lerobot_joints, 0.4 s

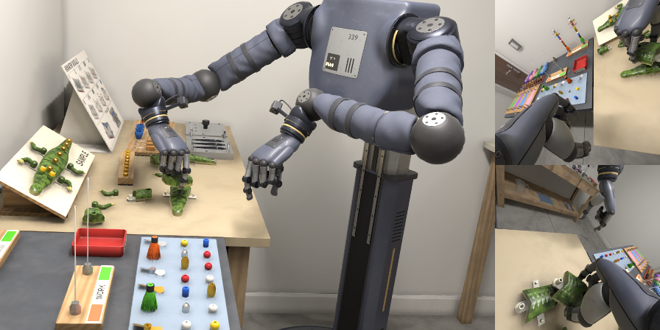R joints 43 34 -47 84 85 -80 -67, 509 -137 68, 0 0 -100, -16 99 0, 34, tips 15 13 124, 14 79 125, 7 45 63, -10 43 56, -22 42 51. L joints 57 41 -87 130 21 -90 88, 420 100 103, 0 0 -100, -100 0 0, 34, tips 15 -13 124, 15 -80 125, 6 -43 74, -10 -41 66, -21 -39 60. Torso joints 795. Base. Camera 1177 1020 527, -58 -76 -29, -81 59 9
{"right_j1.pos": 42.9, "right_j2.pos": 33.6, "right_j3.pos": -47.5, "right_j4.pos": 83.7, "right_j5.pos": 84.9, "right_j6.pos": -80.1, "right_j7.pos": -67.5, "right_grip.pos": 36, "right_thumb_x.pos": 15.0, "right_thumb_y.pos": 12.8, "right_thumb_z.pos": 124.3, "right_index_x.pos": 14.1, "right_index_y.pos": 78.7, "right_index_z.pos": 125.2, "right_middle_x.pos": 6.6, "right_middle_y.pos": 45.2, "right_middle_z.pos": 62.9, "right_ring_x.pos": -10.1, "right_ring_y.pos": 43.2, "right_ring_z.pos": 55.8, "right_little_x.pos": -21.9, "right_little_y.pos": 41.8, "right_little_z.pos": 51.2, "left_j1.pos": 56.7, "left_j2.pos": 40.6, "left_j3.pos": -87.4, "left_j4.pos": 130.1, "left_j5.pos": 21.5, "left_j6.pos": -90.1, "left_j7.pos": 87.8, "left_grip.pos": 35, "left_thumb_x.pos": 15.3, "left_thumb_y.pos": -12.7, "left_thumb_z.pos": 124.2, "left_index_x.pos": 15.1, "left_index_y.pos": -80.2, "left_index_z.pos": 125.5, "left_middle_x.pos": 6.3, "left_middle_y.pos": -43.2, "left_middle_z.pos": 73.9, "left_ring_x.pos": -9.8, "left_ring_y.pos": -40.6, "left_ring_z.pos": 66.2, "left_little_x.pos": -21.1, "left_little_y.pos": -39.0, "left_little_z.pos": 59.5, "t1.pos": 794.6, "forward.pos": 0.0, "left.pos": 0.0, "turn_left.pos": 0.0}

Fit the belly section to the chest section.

{"right_j1.pos": 45.8, "right_j2.pos": 34.0, "right_j3.pos": -52.4, "right_j4.pos": 84.3, "right_j5.pos": 90.9, "right_j6.pos": -97.3, "right_j7.pos": -92.9, "right_grip.pos": 20, "right_thumb_x.pos": 16.9, "right_thumb_y.pos": 43.1, "right_thumb_z.pos": 117.5, "right_index_x.pos": 17.8, "right_index_y.pos": 49.9, "right_index_z.pos": 118.4, "right_middle_x.pos": 6.6, "right_middle_y.pos": 44.5, "right_middle_z.pos": 62.7, "right_ring_x.pos": -10.2, "right_ring_y.pos": 43.5, "right_ring_z.pos": 55.5, "right_little_x.pos": -21.3, "right_little_y.pos": 41.1, "right_little_z.pos": 51.3, "left_j1.pos": 56.7, "left_j2.pos": 40.6, "left_j3.pos": -87.4, "left_j4.pos": 130.1, "left_j5.pos": 21.5, "left_j6.pos": -90.1, "left_j7.pos": 87.8, "left_grip.pos": 35, "left_thumb_x.pos": 15.0, "left_thumb_y.pos": -12.5, "left_thumb_z.pos": 124.1, "left_index_x.pos": 14.7, "left_index_y.pos": -80.4, "left_index_z.pos": 125.4, "left_middle_x.pos": 6.3, "left_middle_y.pos": -43.7, "left_middle_z.pos": 73.4, "left_ring_x.pos": -9.9, "left_ring_y.pos": -40.6, "left_ring_z.pos": 65.7, "left_little_x.pos": -21.5, "left_little_y.pos": -38.7, "left_little_z.pos": 59.0, "t1.pos": 794.6, "forward.pos": 0.0, "left.pos": 0.0, "turn_left.pos": 0.0}
